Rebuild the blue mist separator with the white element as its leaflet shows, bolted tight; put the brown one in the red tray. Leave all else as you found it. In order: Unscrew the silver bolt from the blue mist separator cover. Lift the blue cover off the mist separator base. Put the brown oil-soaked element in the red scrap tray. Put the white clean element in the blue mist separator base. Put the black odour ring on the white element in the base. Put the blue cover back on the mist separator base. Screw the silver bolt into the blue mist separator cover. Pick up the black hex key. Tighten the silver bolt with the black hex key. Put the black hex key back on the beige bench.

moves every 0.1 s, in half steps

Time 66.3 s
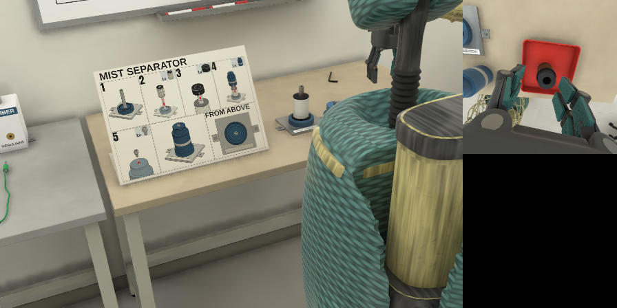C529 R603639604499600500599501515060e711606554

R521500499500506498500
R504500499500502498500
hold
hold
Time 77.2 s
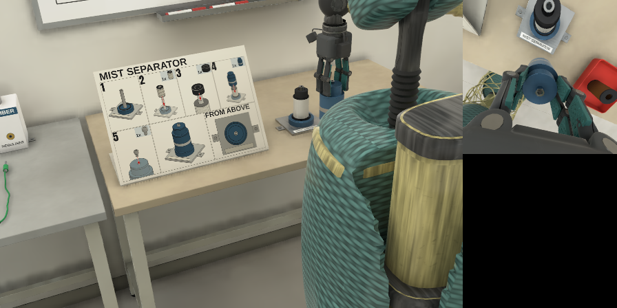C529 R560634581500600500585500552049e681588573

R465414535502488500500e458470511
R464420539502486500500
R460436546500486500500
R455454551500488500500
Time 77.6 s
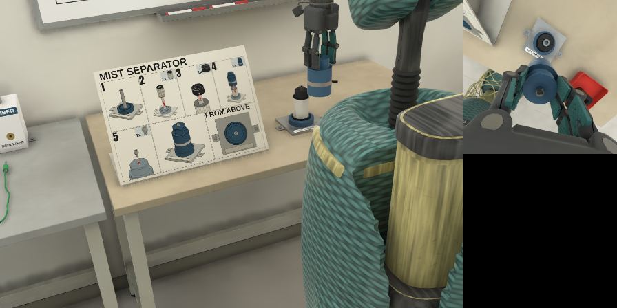C529 R552618590500600499580501560049e672582575

R450476556502488500500
R450496556502488500500
R461518544502492499500
R475534529502496500500
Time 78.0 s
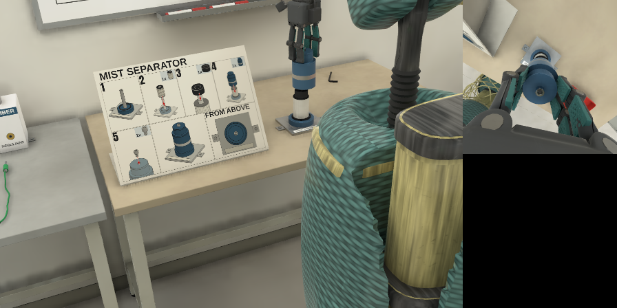C529 R543619601501600500575500566049e661581580

R489546514502498500500
R497556505
R498560500
R498558500
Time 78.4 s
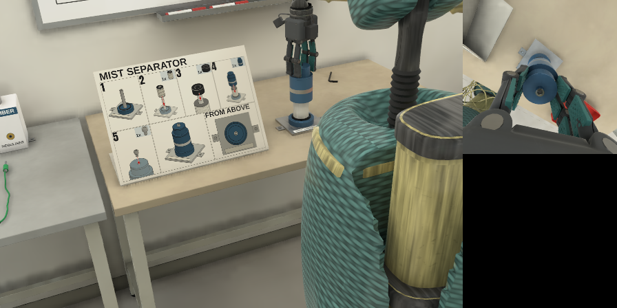C529 R541631602500600500575499566049e660585582

R500552498
R500548498
R500536498
R500528498
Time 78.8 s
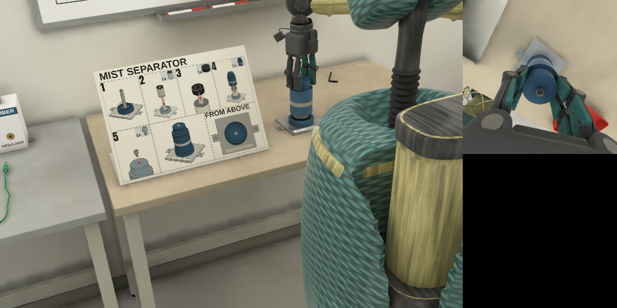C529 R542641602500600500575500566049e661589583

R500522500
R500518500
R498512500e501514504
R499506498e501512504
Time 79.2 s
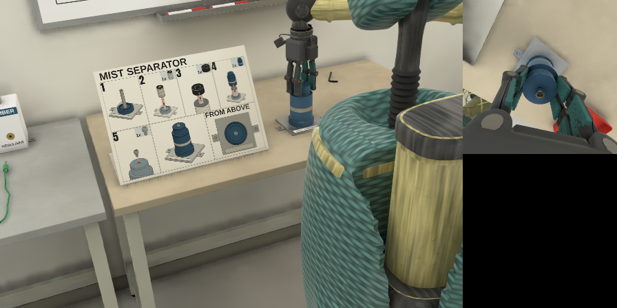C529 R542644602500600500575500566049e661591584

R500504500e500504502
hold
hold
R500498500500500500500
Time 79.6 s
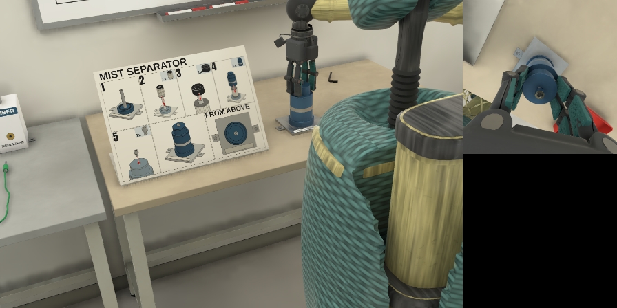C529 R542644602500600500575500566049e661592584

hold
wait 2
R498500500500500500512
hold
hold
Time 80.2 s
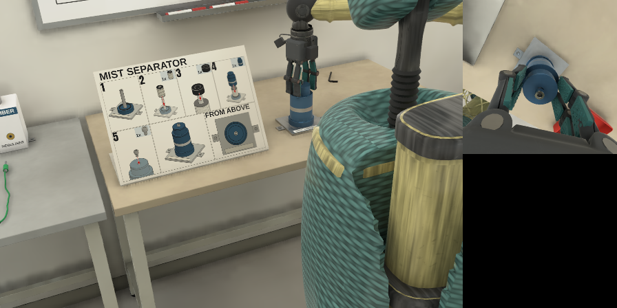C529 R542644602500600500575500566062e661592584

hold
hold
R500496498
R499490498
R499480498
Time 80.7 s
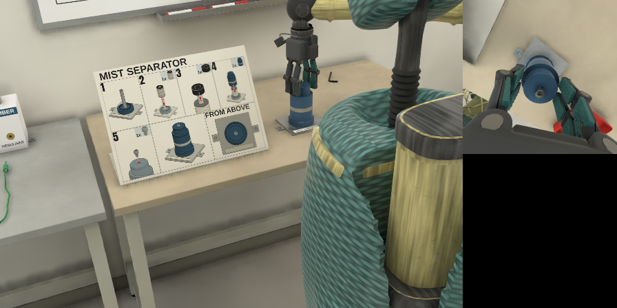C529 R542644602500600500575500566062e661591584

R498472500
R500472500
R500478500
R500488500
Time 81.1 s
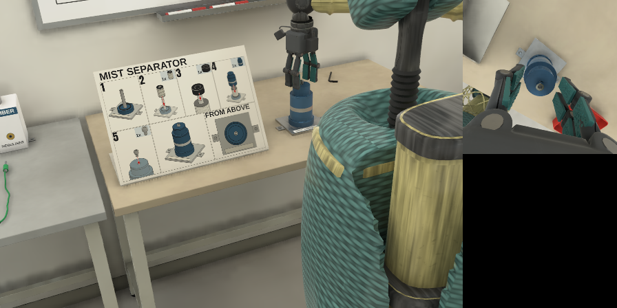C529 R542638602499600500575500566061e661589583

hold
hold
R499500498500500498460
R499500498500500498460
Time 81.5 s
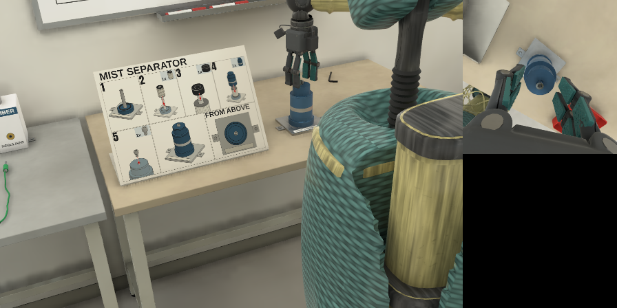C529 R542638602500600500575500566055e661589583

R498500500500500500460
R500500500500500500467
hold
hold
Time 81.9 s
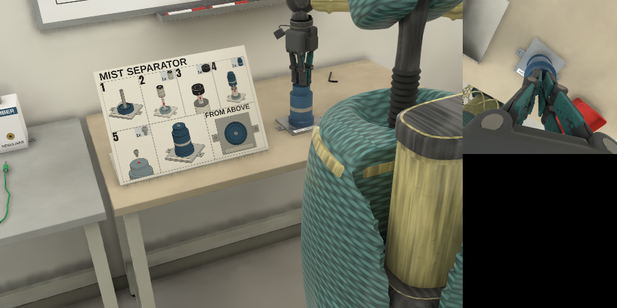C529 R542638602500600500575500566007e661589583

hold
hold
R500498500500542502500
R500498500500586502500
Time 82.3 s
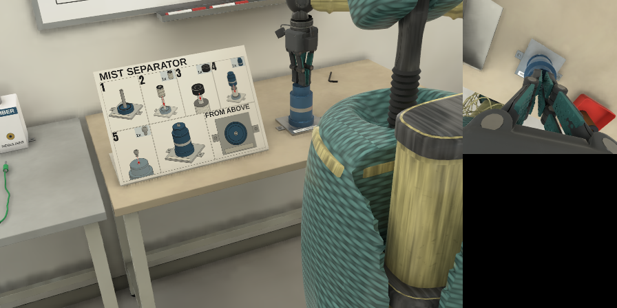C529 R542638602500600500587500549006e661588583

R500498500500604500500
R500498500500606500500
R500498500500606500500
R500498500500604500500e498476489
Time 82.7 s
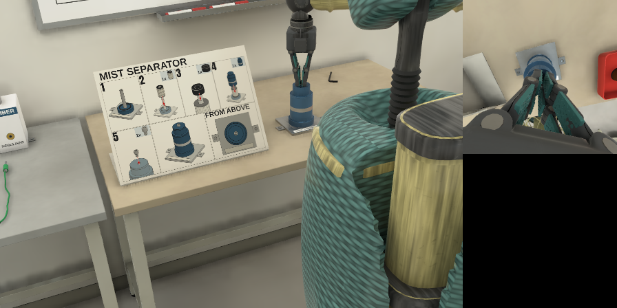C529 R542638602500600500596500473006e660582580

R500498500500604500500
R500498500500604502500
R500498500501604502500
R500498500502606500500
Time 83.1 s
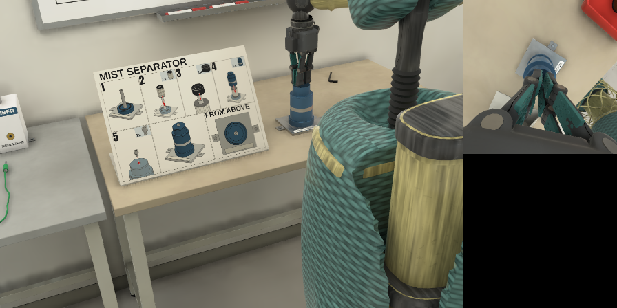C529 R542638602500600500550500414006e660576577

R500498500500608500500
R500498500500610500500
R500498500500610500500e494468484
R500498500500610500500
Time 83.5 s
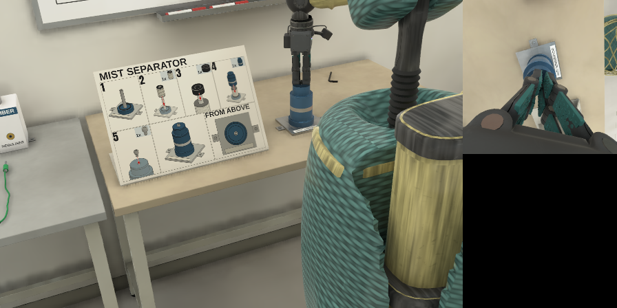C529 R542638602500600500471500404006e659568574

R500498500500610500500
R500498500502608500500
R500498500502608500500
R500498500500610500500
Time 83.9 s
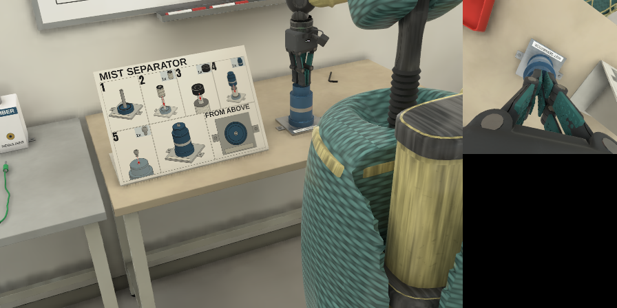C529 R542638602500600500411500455006e656560569

R500498500500610500500
R500498500502610500500
R500498500502612500500
R500498500500614500500
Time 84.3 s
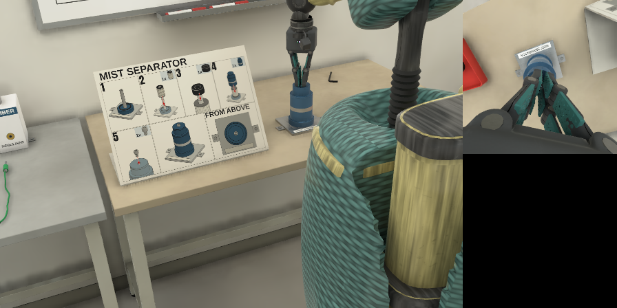C529 R542638602500600500406500535006e652550562

R500498500500614500500
R500498498500614500500
R500498498500616500500
R500498498500618500500
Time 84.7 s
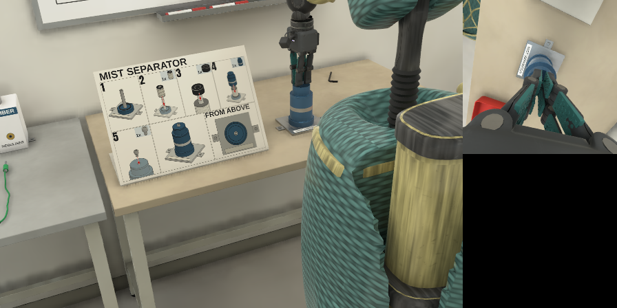C529 R542638602499600500466500594006e644538554

R500498498500588500500
R500498498500540498500
R500498500500510498500
hold
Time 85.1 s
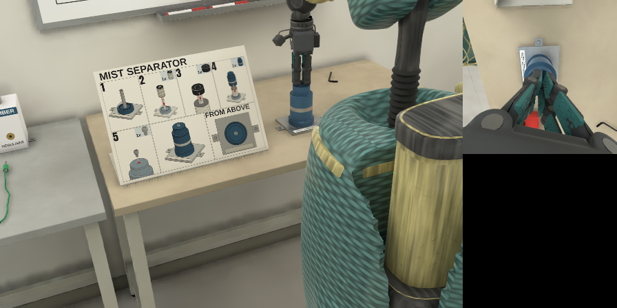C529 R542638602500600500495500600006e639533548

R500498500500498500516
R500498498500468500500
R499496498500420498500
R498500500500390498500
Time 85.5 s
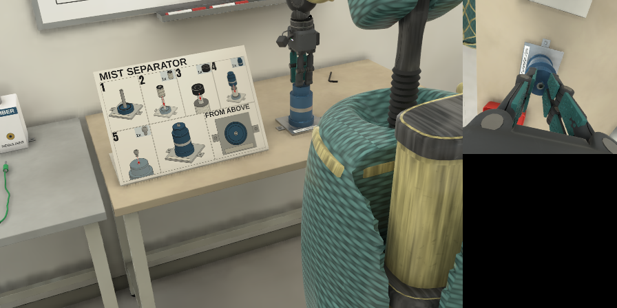C529 R542638602500600500458500591022e642536552

R500502502500384498500
R500500500500386500500
R500500498500386500500
R500500500500386500500e531558542
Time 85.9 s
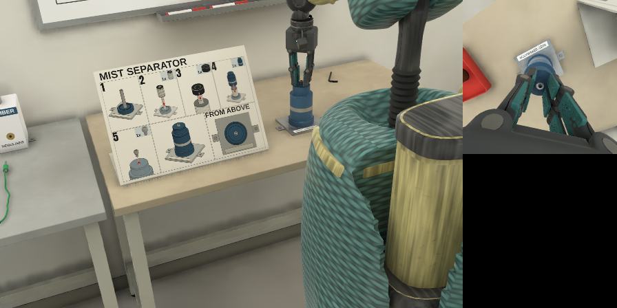C529 R542638602500600500404500528022e651548561

R498500500500388498500
R498500500500390498500
R499500498500390500500
R500502500498390500500
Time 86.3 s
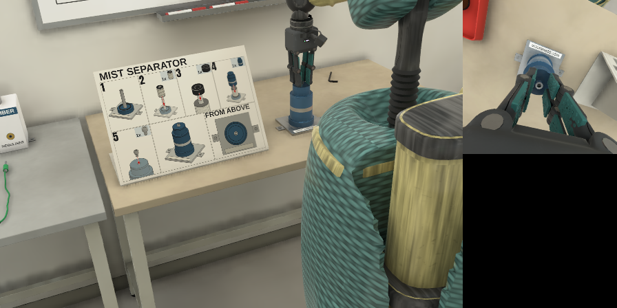C529 R542637602500600500415500448022e656558568

R502502500499390498500
R498500500500392498500
R499498498500392500500e513544524
R500500498500390500500
